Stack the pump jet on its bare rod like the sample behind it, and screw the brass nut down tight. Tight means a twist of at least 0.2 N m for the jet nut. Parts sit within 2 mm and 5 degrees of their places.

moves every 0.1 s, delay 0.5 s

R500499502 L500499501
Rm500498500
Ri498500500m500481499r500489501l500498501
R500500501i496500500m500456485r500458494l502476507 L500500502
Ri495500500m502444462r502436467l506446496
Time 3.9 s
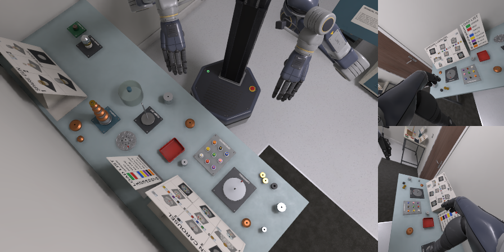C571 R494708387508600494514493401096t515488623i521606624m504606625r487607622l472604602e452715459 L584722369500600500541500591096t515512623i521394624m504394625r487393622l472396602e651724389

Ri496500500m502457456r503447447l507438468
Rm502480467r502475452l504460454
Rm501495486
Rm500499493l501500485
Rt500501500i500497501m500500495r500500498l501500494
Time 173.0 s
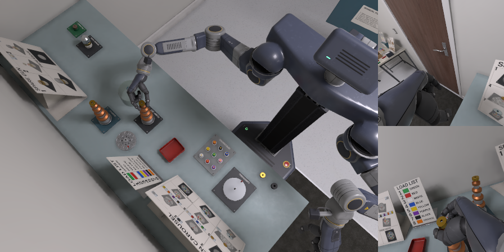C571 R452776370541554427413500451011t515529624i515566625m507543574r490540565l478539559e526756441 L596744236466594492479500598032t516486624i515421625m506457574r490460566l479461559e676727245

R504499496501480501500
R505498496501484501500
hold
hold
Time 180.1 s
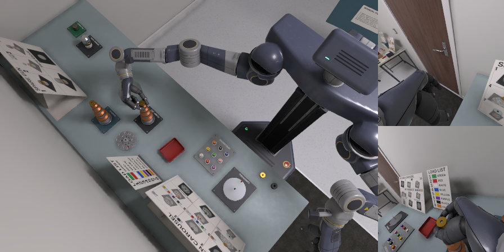C571 R453776370573554458450500413004t515531624i516558626m506544573r490540566l479539559e504745416 L595744236467594492479500598032t516486624i515421625m506457574r490460566l479461559e676727245

R505498501500504500500i507467478m500500497r500500497l501500497
R504497502500512500500i507471481m500500498r500500497
R503496502500518501500i506473482m500500498r500500497l500500498
R503496503500520501500i506474483r500500497l500500498e530515540
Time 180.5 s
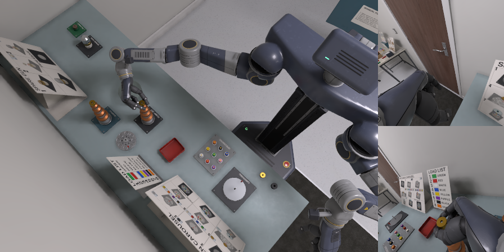C571 R453776370573554458450500413001t515533624i516554625m506544572r490540565l479539559e504745416 L595744235467594492479500598032t516486624i515421625m506457574r490460566l479461559e676727245

R503496503500520501500e530512535
R502496503500520501500m501498500r500501497l500501498e529512529
R502497503499520501500e529512525
R502497503499521501500
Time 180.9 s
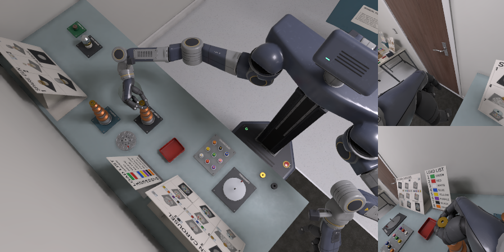C571 R453777369568554451441501419000t516536623i518547622m506547567r490540561l479539556e511750427 L596744235466594493479500598032t516486624i515421625m506457574r490460566l479461559e676727245

R502497503500521500500i506473483m500498500r499501498l500501498
R502497503500521500500
R503497503500521501500
R502497504500521501500t506535481r500502499l500501499
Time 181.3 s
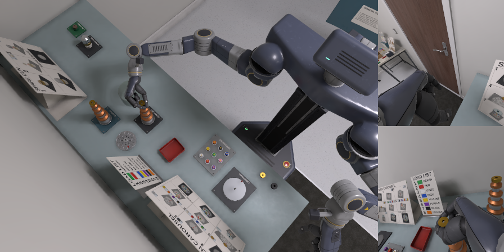C571 R453777368551555434421501439000t515537622i518548622m506548564r490540558l479540553e523755440 L596744235467594492479500598032t516486624i515421625m506457574r490460566l479461559e676727245

R503497503500516501500e519497512
R503496503499509501500
hold
R503496503500502501500
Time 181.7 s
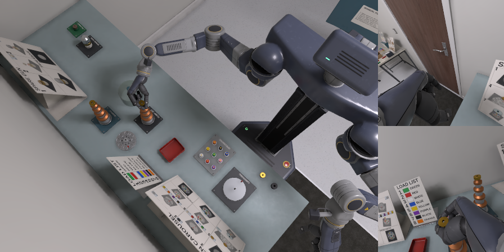C571 R452777368530554422406501465000t515537622i518548622m506548564r490541556l478541551e534759447 L596744235467594492479500598032t516486624i515421625m506457574r490460566l479461559e676727245

hold
Rt503519492i503485493m500499500
Rt500499500i500499500m500500501
Rt500499500i500501500
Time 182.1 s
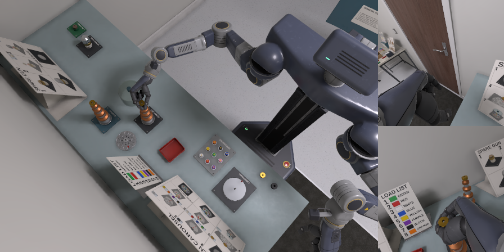C571 R451777368516554418402501481000t515537622i518548622m506548564r490543556l478542550e539758449 L595744235467594492479500598032t516486624i515421625m506457574r490460566l479461559e676727245

R503497503t500497500i500501499
Rt500497500i500500499
Rt500494501i499505500m500498502r500499502l500499501
Ri499509501m500498504r500496504l501498505
Rt500496502i498511501m500497506r500499505l500499504
Rm500495509r500499503l501498504
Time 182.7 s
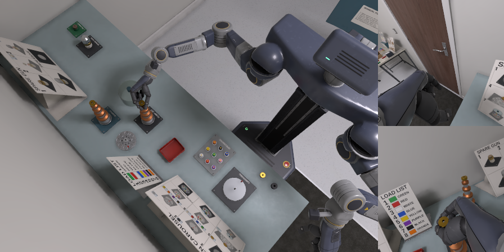C571 R451776368516554418402500481001t515535622i517553624m506549564r490543556l478542550e539758450 L596744236466594492479500598032t516486624i515421625m506457574r490460566l479461559e676727245

Ri499503501m500497509r500501505l500499504
R501500499500496500500m500498509l501499504
R501500498500488500500l500500504
R502500496500482500500m500501505r500500502
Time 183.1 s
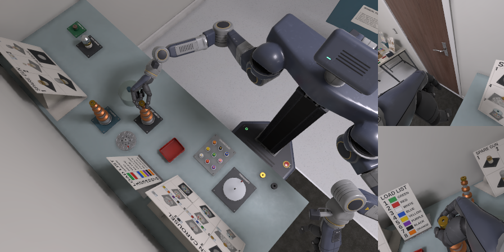C571 R451776369515554417402500482008t515530623i516560624m506547567r490541558l478540553e540758450 L596744236466594492479500598032t516486624i515421625m506457574r490460566l479461559e676727245

R502500496500480500500m500501505
R502499495500480500500m499502503e473491485
R503499495500480500500r500499501
R504499495500480500500m499503502
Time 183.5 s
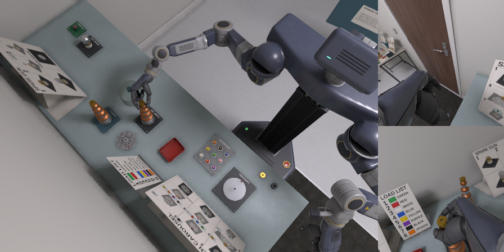C571 R451776370518555418402500478010t515528624i515566626m506542575r490541564l479539558e537759448 L596744236466594492479500598032t516486624i515421625m506457574r490460566l479461559e676727245

R504498495500480500500m500502503
R504498495500479501500m500502503
R504498495500479501500m500502503
R505499495500480500500
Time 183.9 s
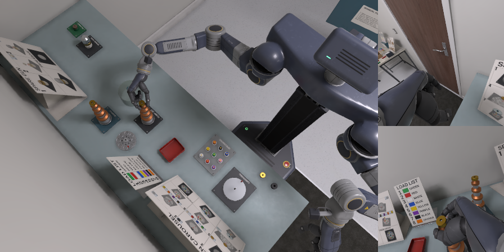C571 R452776370540555427412500452010t515529624i515565626m506542576r490541565l478539560e526756442 L596744236466594492479500598032t516486624i515421625m506457574r490460566l479461559e676727245

R505499495500480500500m500502503
R505498495500484500500
R505498495500491500500
hold
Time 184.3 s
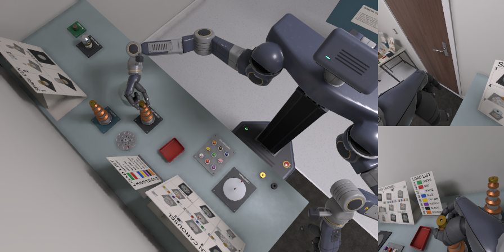C571 R452776371560555442430500428010t515529624i515565626m506543575r490540566l478539560e513751430 L596744236466594492479500598032t516486624i515421625m506457574r490460566l479461559e676727245

hold
hold
Rt500505500i500495500m500500501
Rm500499500
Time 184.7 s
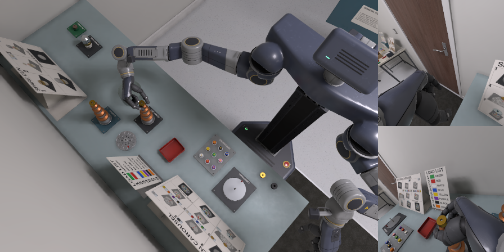C571 R453776371572554457449500414011t515529624i515565626m506544574r490540566l478539560e504745416 L595744236467594492479500598032t516486624i515421625m506457574r490460566l479461559e676727245

Ri500494500
Rt500504500i501494500
R506498498t500499500i501494500
Ri501494500
